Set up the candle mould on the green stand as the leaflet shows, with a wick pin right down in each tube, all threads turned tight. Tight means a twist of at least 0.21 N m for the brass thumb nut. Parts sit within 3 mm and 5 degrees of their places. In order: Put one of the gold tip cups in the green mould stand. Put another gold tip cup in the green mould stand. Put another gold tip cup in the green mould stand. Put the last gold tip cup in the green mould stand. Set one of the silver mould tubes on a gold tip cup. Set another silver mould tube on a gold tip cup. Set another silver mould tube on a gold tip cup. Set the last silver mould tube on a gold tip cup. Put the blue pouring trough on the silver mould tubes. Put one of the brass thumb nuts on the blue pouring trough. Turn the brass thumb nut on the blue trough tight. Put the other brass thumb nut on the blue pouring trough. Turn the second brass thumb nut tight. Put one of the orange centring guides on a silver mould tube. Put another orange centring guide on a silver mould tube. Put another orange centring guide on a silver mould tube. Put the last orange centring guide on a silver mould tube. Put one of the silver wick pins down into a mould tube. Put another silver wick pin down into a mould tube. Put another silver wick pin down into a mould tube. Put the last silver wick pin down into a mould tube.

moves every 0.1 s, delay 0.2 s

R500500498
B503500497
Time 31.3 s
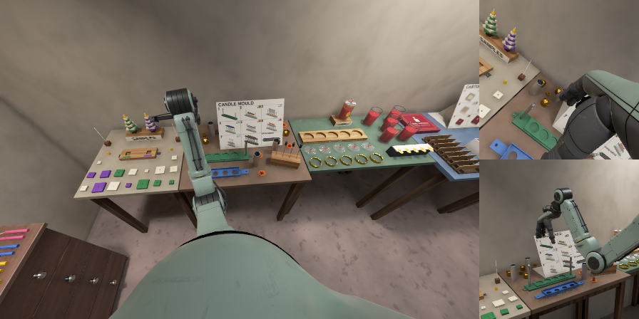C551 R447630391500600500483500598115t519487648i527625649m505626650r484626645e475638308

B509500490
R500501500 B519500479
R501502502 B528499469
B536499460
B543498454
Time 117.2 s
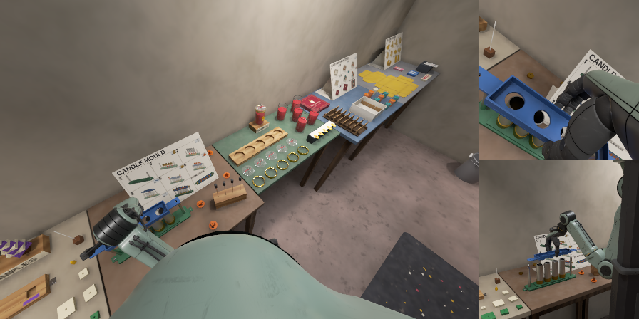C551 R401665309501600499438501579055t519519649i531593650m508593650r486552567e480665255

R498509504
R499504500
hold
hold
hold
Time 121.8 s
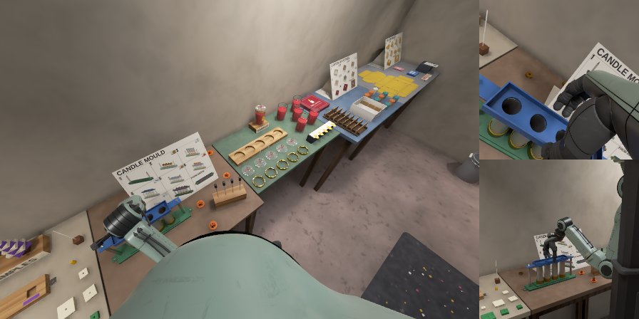C551 R396673315499600499438500579051t519520649i531591650m508590650r487548580e477664258

R457491519t500503500
R454494520501500500500t500502499i500496499m500497499r500500499
R453496520t501509498i499495498m500495498r500500497
R453498520t500501500i500500499m500501500r500500499
R456508519i500502501m500502501r500500501
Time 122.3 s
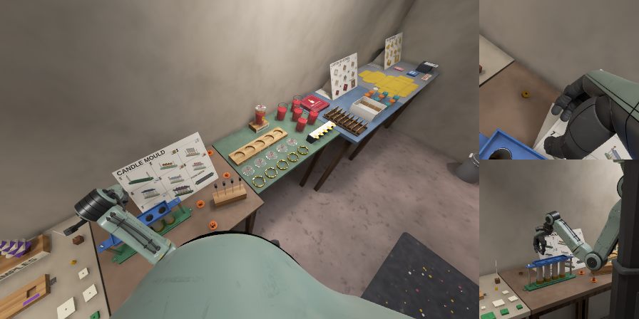C551 R377668323500600499439501579037t520527649i531584650m508583650r487548580e462658266

R460521517m500503501
R465532515
R470539513
R475543511
R478545510
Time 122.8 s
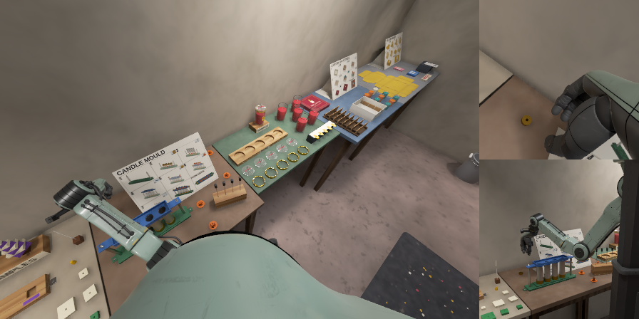C551 R353678333501600499438502579036t520529649i531584650m508584650r487548580e445647274

R482543508
R488539505
R493531503
R497523501
R499513500
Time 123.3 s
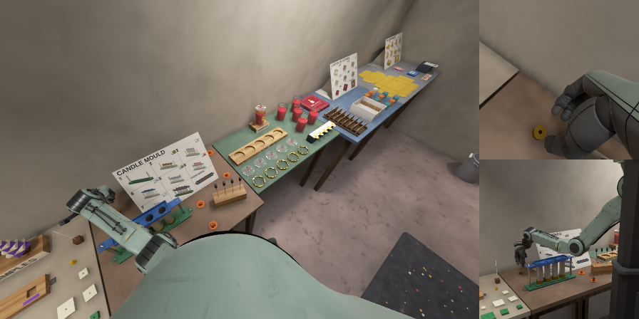C551 R343698337501600499438501579036t520529649i531584650m508584650r487548580e440643276

R500505500501500501500
hold
hold
R500506499
R501513499
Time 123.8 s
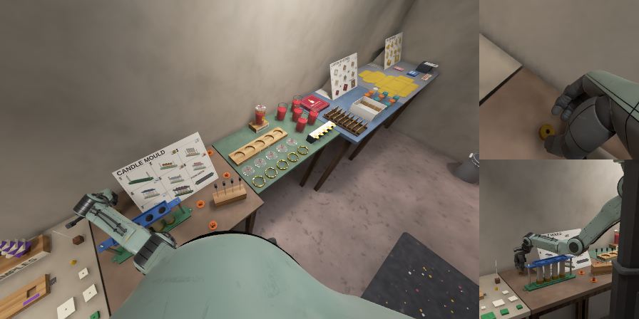C551 R342705338500600500438500579036t520529649i531584650m508584650r487548580e440643276

R501515499
R501515500t500503500i500497500m500498500
R500513500t500506500i500494500m500495500
R500510500i500493500m500495500
R500505500t500505500i500493500m500495500
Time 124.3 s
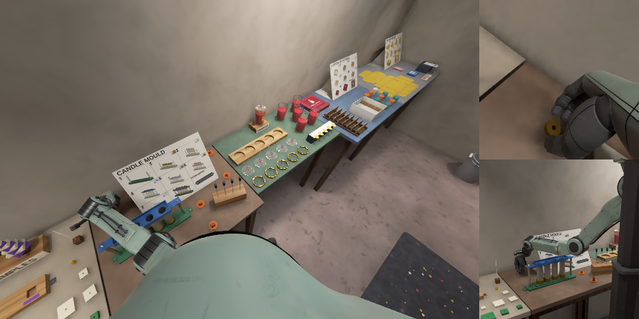C551 R342711338500600500438500579036t520529649i531583650m508584650r487548580e440642276

Rt500501500i500493500m500495500
Rt500499500i500496500m500495500
Ri500499499m500494500
Rt500506499i500496499m500499499
Rt501512497i499495498m500499498r500500497
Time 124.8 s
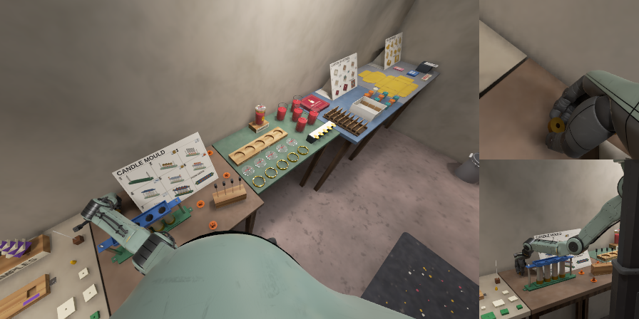C551 R342713338500600500438500579024t519533649i531575651m508576650r487548580e439642277

Rt501513497i499494499m500499498r500500496
R500501500t501511498m500497499
R500500500m500495499r500500496
R500497500i499494498e499496500
R500491500t502511497i499493498m500495498r500500497e499489500
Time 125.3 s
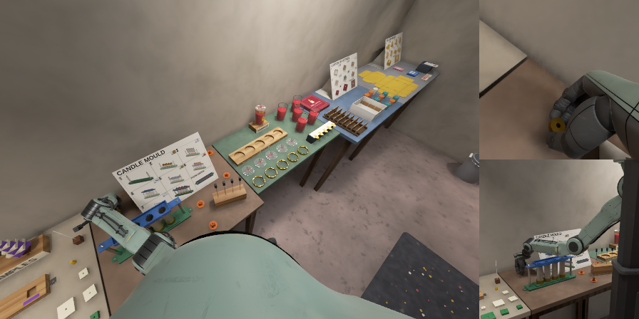C551 R342713338500600500438500579021t519535649i531574651m508576650r487548576e439642277

R500482500t502512497r500501497e499482500
R500476500t503512497m499495498r500501497e500479500
R500472500r500501497e500479500
R500475500t503513497r500501497e500480500
R500479500e500480500
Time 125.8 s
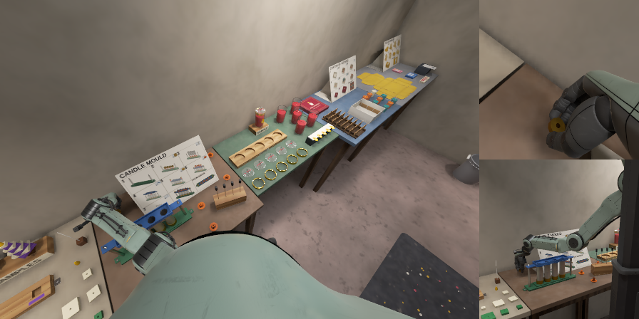C551 R342713338500600500438500579021t519535649i531574650m508576650r487549571e439642276

R500479500e500480500
R500479500i499492498r500502499e500480500
R501481500m500494498e499479500
R501480500e499478500
R500478500i498492497e499478500
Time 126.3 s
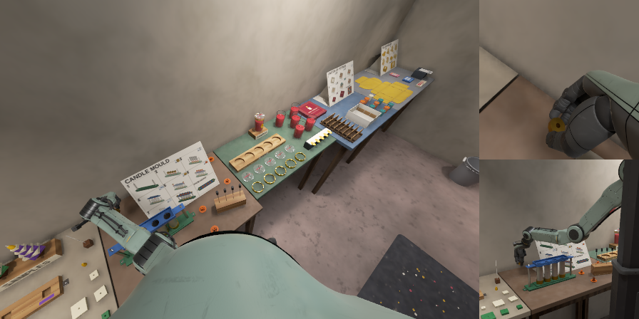C551 R342712338500600500438500579021t520535649i531574651m508576650r487551568e439641276

R500479500e499478500
R500483500e498477501
R500490500e498484501
Re499495500
hold
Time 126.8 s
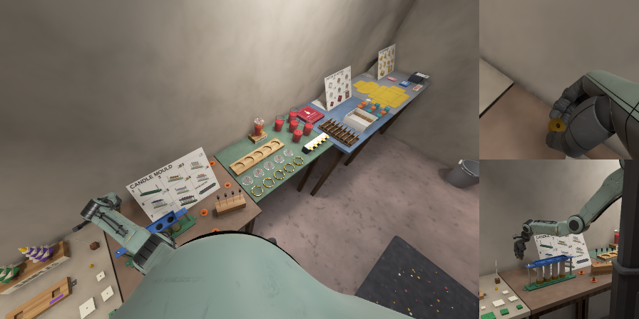C551 R342713338500600500438500579021t520535649i531573650m508575650r487552568e439642276

hold
hold
hold
R505492498
R511485497
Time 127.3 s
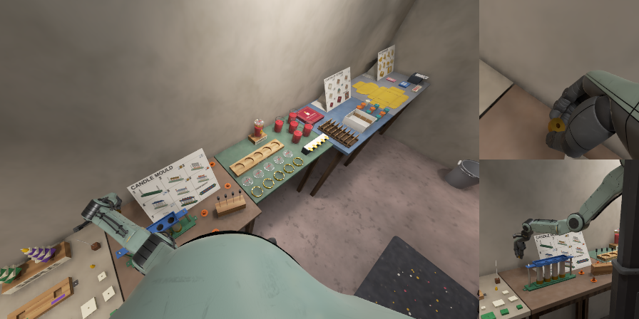C551 R342714338500600500438500579021t520535649i531573650m508575650r487552568e439642276

R519482494
R525482491
R531482489
R535482488
R539483487
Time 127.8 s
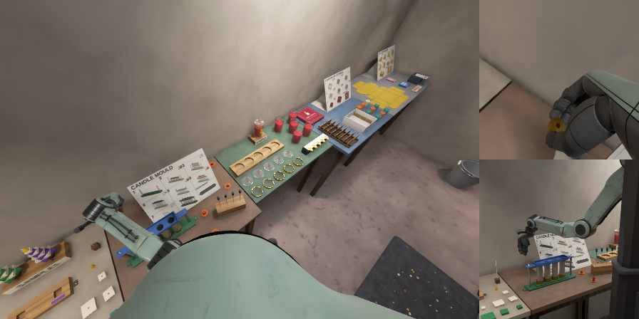C551 R351706334499600500438499579021t520535649i531573650m508575650r487552568e448649272

R544485486
R548488485
R551493487
R552497491
R553500499t501514496i499493498m500495498
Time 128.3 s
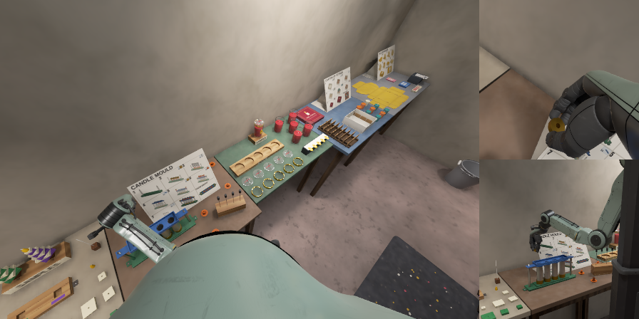C551 R377697326499600501439499579021t520535649i531573650m508575650r487552568e471662261

R553501508
R552501513
R552501515
R551500517
R549500517
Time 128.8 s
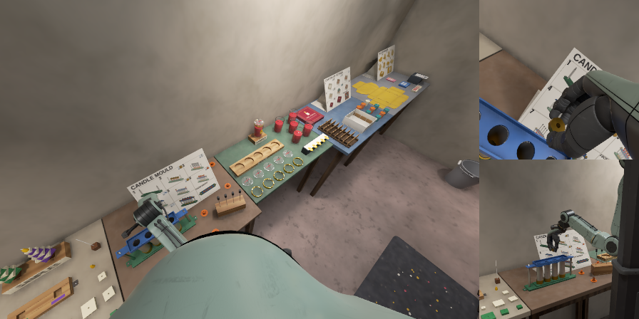C551 R403697329499600500438499579021t519535649i531574650m508576650r487552568e486666254

R544500515
R537501513
R523505508
R510507504
R503505501
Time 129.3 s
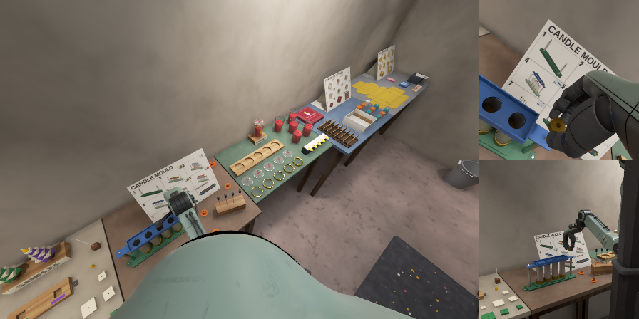C551 R427698337499600500438499579020t519535649i531574650m508576650r487552568e496667248

R501501500
Rt503513497
hold
R500501500
R499506500
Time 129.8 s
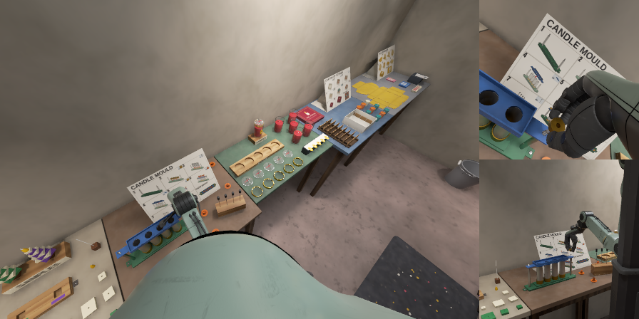C551 R429699338500600500438500579021t519535649i531574650m508576650r487552568e496667248

R499511499
R500511499
R500509500
R500507501
R500507500
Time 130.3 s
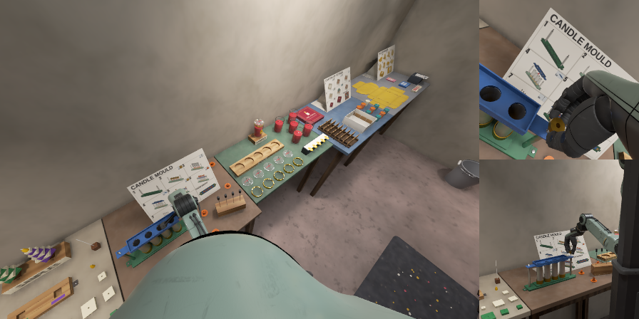C551 R428704337500600500438500579021t520535649i531574650m508576650r487552568e497667247

R500506500
R500505500
hold
hold
R500501500t502510498i499495499m500496499
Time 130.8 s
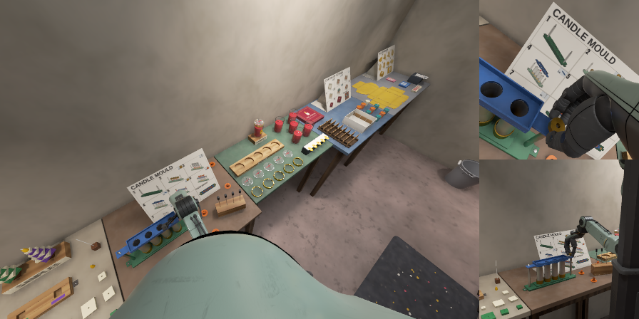C551 R428707337500600500438500579021t520535649i531573650m508576650r487552568e497667246

Rt500503500i500499500m500499500
Rt500499500i500501500m500501500
hold
Rt500499500i500501500m500501500
Rt500499500i500501500m500501500
Rt500497500i500504500m500504500
Rt500493500i500509500m500507500r500498504
Ri499510500m500508500r500499506
Rt500496500m500505500r500499506
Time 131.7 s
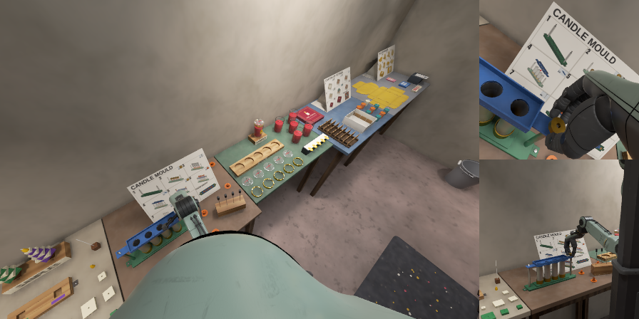C551 R428707337500600500438500579028t520531649i531577650m508579650r487552568e497667246

Rr500499506
Rr500498505
Rr500498505
hold
R500500501
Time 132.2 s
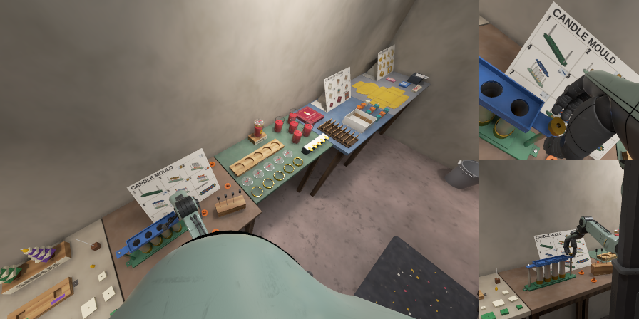C551 R428707337500600500438500579041t519526649i531586651m508586650r487549578e497667246

R499499502
R498498503
R497498503
R495498503
R490499502
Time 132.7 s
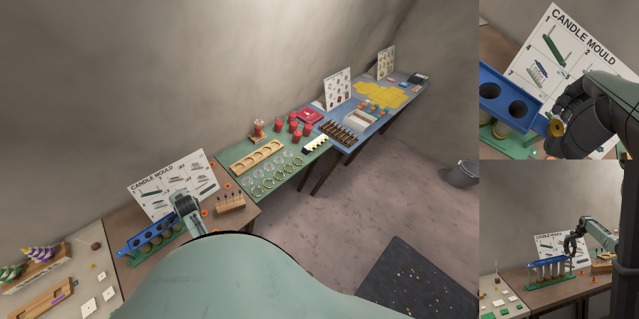C551 R428707338500600500438500579041t519526649i531586651m508586650r487548579e496667247

R485499501
R484499504t500503499
R485500508t501506499
R490500513t500508499
R495500516t499508499
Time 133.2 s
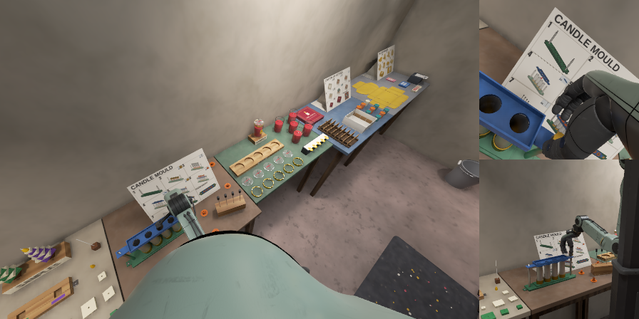C551 R421706340500600500439500579045t521521649i531586651m508586650r487548579e493667252

R502499517t497508499
R508500515t495505499
R514500510t493502499
R517500505t493498500
R517501498t494495500
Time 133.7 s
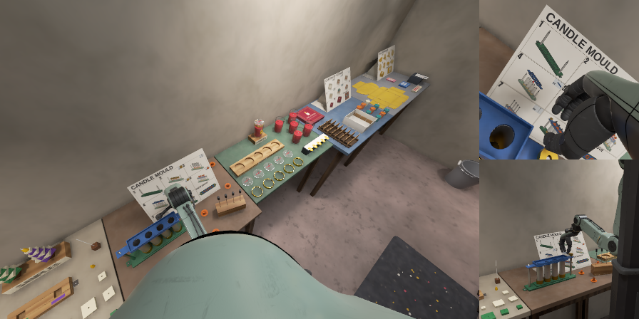C551 R421706347500600500439500579034t523533648i531586651m508586650r487548579e491666256

R515502492t496493501
R511501487t499490501
R506501484t501489502
R499501483t504489502
R493501485t506492502
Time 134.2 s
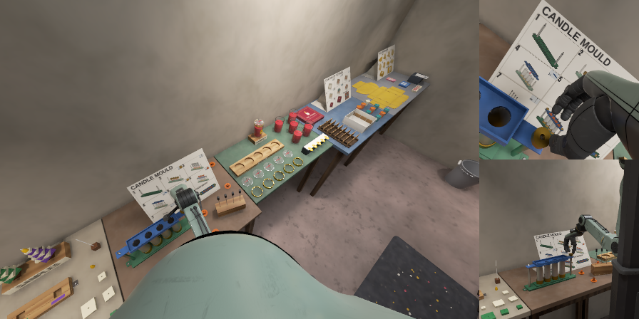C551 R428706344500600500439499579035t513532647i531586651m508586650r487548579e494666252

R488501489t508496501
R485501495t507501501
R485501502t505503500
R486500507t503506500
R491500511t501506499
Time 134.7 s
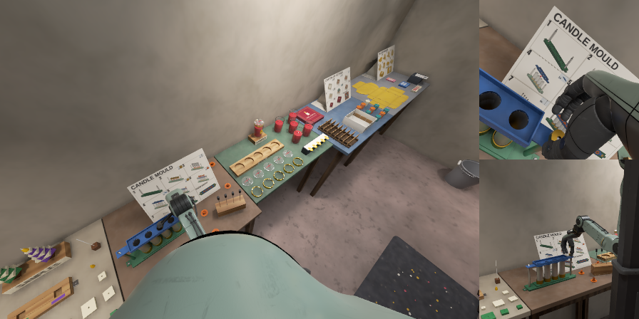C551 R422706340500600500438500579047t521520650i531586651m508586650r487548579e494667251

R496500514t499507499
R502500515t497505499
R508500514t495504499
R513500511t492503500
R517500505t491499500
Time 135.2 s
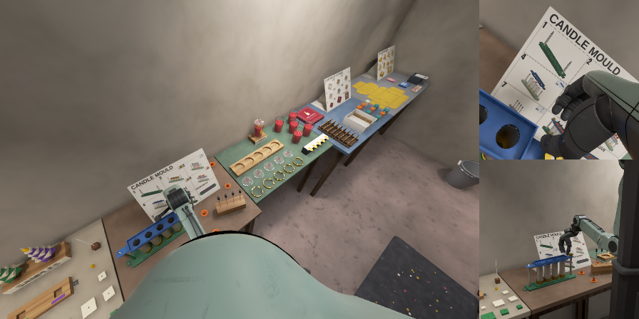C551 R421706346500600500439500579037t526530648i531586651m508586650r487548579e491666256

R518501498t492496501
R516502492t494493501
R511501486t497490501
R505501483t500490501
R499502483t503490501
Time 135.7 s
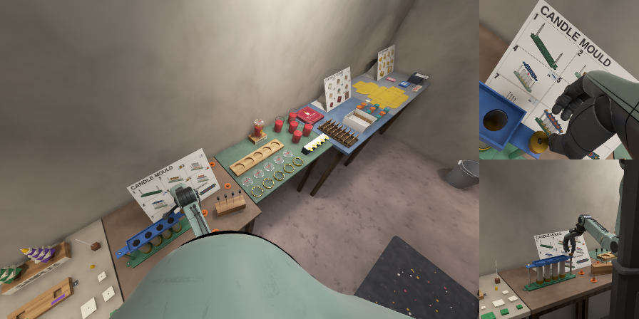C551 R427706346499600500439499579034t515533648i531586651m508586650r487548579e493666253

R493501485t506493501
R488501489t508497501
R485500494t508501501
R485500501t506504500
R486500507t504506500
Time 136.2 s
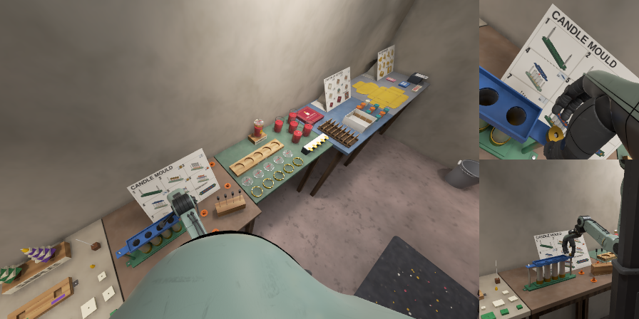C551 R424707339500600500438500579047t518519649i531586651m508586650r487548579e495667249

R491500511t501506499
R496500514t499507499
R502500515t497505499
R508500514t495505500
R513500510t492503500
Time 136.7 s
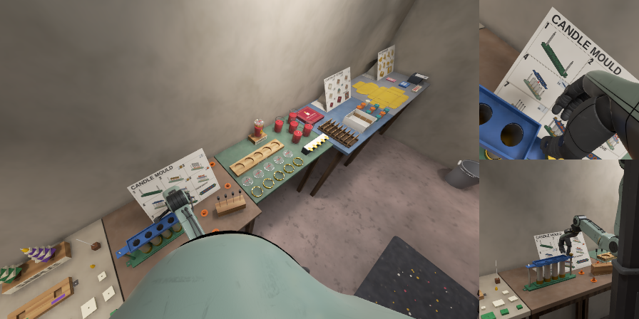C551 R420707345500600500439500579041t527526649i531586651m508586650r487548579e491666255

R517501505t491499500
R518501498t492496500
R515502492t494493501
R511502486t496490501
R506502483t499489502
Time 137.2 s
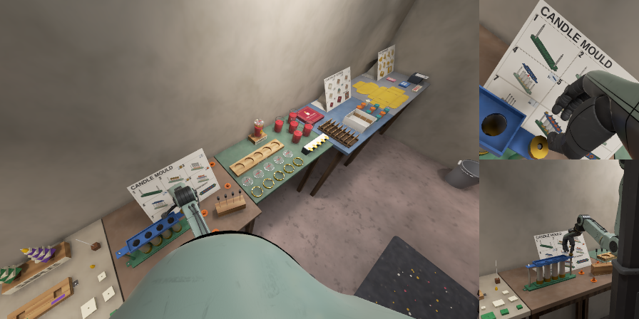C551 R426706347499600500439499579032t516534647i531586651m508586650r487548579e493666253

R499501483t503489501
R494501485t506492501
R495501491t508496501
Rt507501501
R500500499t504503500
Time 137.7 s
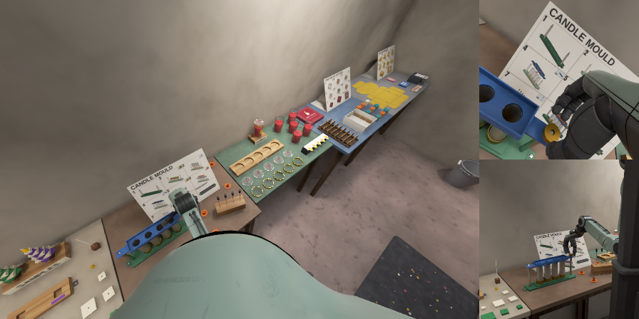C551 R426707340500600500438500579046t516521649i531586651m508586650r487548579e495667249

Rt503504500
R499500499t502505499
R492500498t501505499
R486500498t501506499
R484499502t501507499
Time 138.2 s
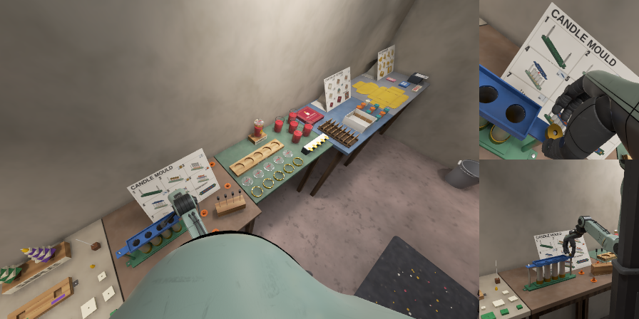C551 R425707339500600500438500579045t520522649i531586651m508586650r487548579e495667249

R485499507t500508499
R490500512t499508499
R496500515t498507499
R503500516
R508500514t496502500
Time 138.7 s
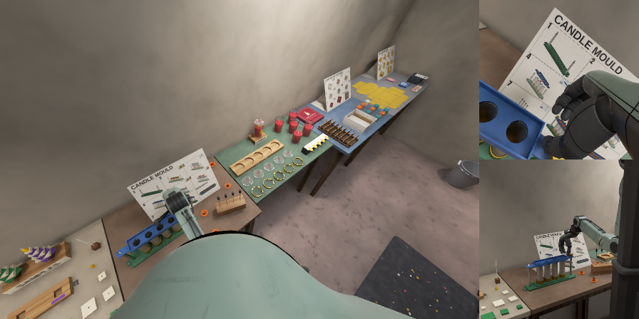C551 R419707343500600500439500579037t523529648i531586651m508586650r487548579e492666254

R513500510t494499501
R516501505t494497501
R516501499t494494501
R515501492t496491501
R511501487t498489501
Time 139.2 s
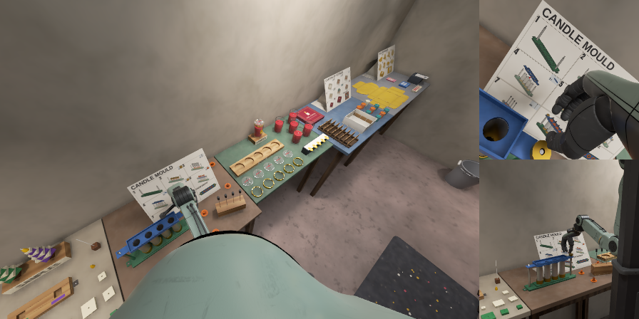C551 R425707347500600500439500579031t518536648i531586651m508586650r487548579e492666254

R506502483t500487502
R499502482t503488502
R493501484t507491502
R488500489t508497501
R485501495t506501500
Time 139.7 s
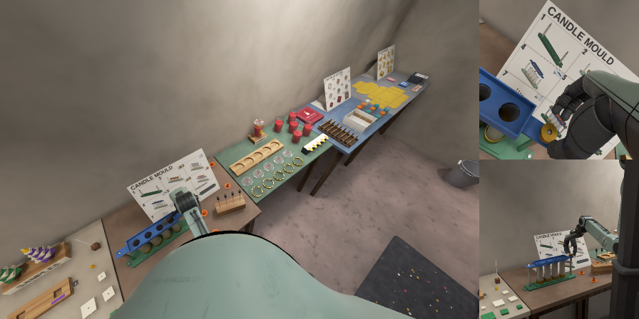C551 R427707341500600500438500579045t513522649i531586651m508586650r487548579e495667249

R485501502t503504499
R487500507t501505499
R492499512t499506499
R496500515t497506499
R502500515t496506499
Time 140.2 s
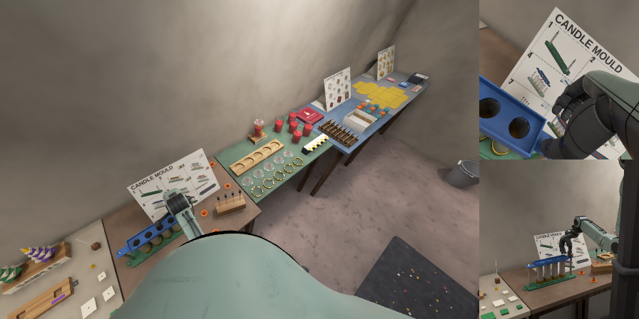C551 R420707342500600500439500579044t523523649i531586651m508586650r487548579e492666253

R508500514t494505500
R514500511t492503500
R517501505t491499500
R518501498t493495500
R515501492t495493501
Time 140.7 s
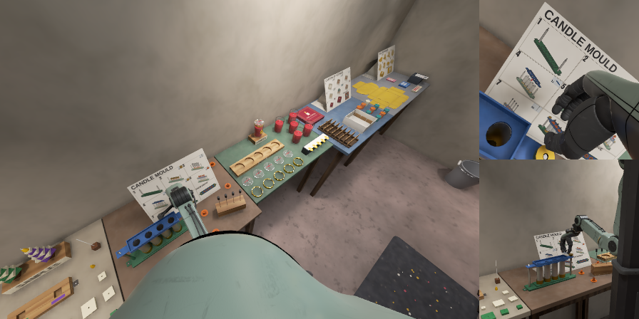C551 R422707347500600500439500579033t521534648i531586651m508586650r487548579e491666256

R511501487t498490501
R506502484t501489502
R499502483t504490502
R493502484t506493501
R488501488t508497501
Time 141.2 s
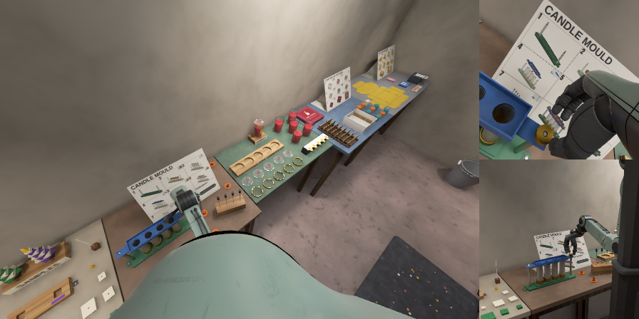C551 R427707342500600500438500579042t512524649i531586651m508586650r487548579e495667249

R485500494t508501500
R485500502t505503500
R487500507t504505499
R491500512t501505499
R496500514t499507499
